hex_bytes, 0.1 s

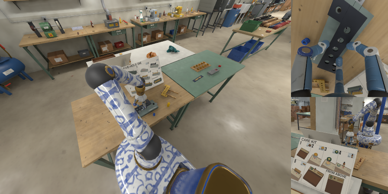R -34 678 486, 2 100 -2, -54 3 84, 43, tips 0 -35 150, 23 13 147, -24 13 147. Base. Camera 761, 0 76 65, 100 0 0

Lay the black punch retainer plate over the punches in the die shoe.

7FC800819807804801CE2800800800800800800800800800800800800
